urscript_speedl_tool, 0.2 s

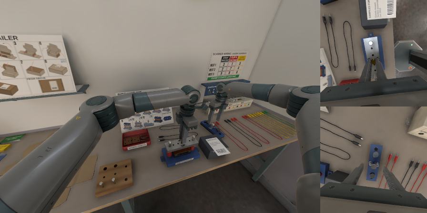R 394 486 626, 0 100 0, 91 0 41, 76. L 121 443 413, 0 100 0, 29 0 -96, 15. Base. Camera 1377, 0 50 86, 100 0 0

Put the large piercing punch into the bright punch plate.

speedl(in_tool([0.000, 0.000, 0.000, 0.00, 0.00, 0.00]), a=5) # right
rq_move(104) # right
speedl(in_tool([0.000, 0.000, 0.026, 0.00, 0.00, 0.00]), a=5) # left
rq_move(255) # left
set_base([0.000, 0.000, 0.00])
